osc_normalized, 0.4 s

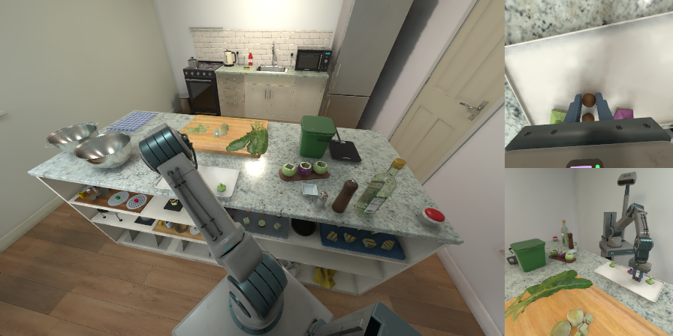R 671 -103 20, 0 0 -100, -86 -51 0, 26. Base. Head -45 42. Camera -17 91 638, 53 -52 -67, -70 -71 0

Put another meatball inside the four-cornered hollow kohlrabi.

[0.001, 0.001, 0.031, 0.000, 0.000, 0.000, 0.58, 0.000, 0.000, 0.000, 0.000, 0.000]
